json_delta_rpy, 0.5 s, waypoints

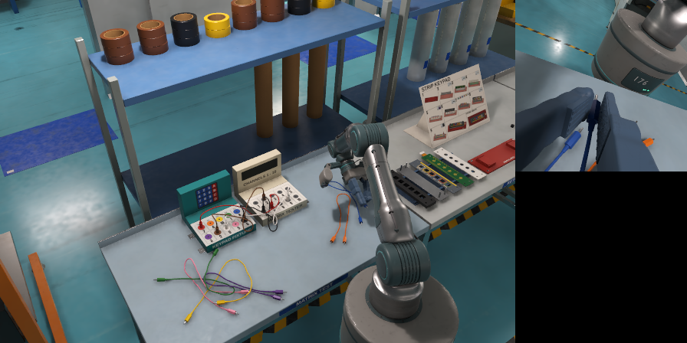R 408 -241 109, -86 22 -46, 15 97 18, 11. Base. Camera -483 817 1347, 65 -42 -63, -57 -82 -3

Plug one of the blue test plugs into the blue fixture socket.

{"arm": {"position": {"x": 75.0, "y": 106.5, "z": 97.5}, "rotation": {"roll": -1.2, "pitch": -12.8, "yaw": -5.1}, "grip": 0.00}}
